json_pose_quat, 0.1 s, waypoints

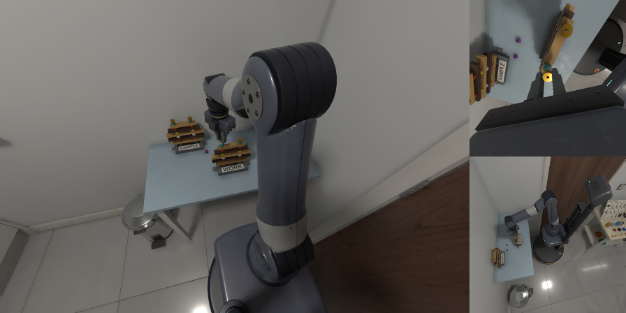R 490 70 215, 0 0 -100, -78 -62 0, 18. Base. Head -14 53. Camera 13 135 719, 59 -15 -79, -25 -97 0
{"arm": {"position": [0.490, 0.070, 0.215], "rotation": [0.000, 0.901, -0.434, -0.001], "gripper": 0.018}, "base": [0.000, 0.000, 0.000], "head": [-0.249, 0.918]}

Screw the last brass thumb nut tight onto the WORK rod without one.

{"arm": {"position": [0.490, 0.070, 0.209], "rotation": [-0.001, 0.899, -0.439, 0.000], "gripper": 0.000}, "base": [0.000, 0.000, 0.001], "head": [-0.238, 0.916]}
